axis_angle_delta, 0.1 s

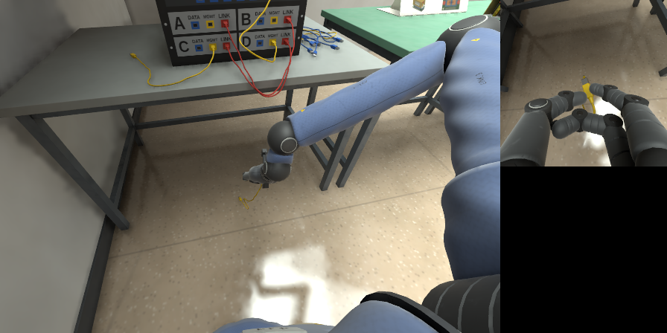R 671 -179 462, 58 6 -81, -13 -98 -16, 0, tips 0 -6 169, 15 19 177, -15 -25 119. Base. Head -14 46. Camera 132 -23 1119, 67 -16 -73, -24 -97 0

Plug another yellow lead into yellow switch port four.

position: 0.0 0.0 2.1; rotation: -0.53 -0.20 -0.82 0.1; thumb: 0.0 1.5 -1.0; index: 0.0 -1.9 -0.7; middle: 0.0 0.0 0.0
base: 0.0 0.0 0.0
head: 0.1 0.0
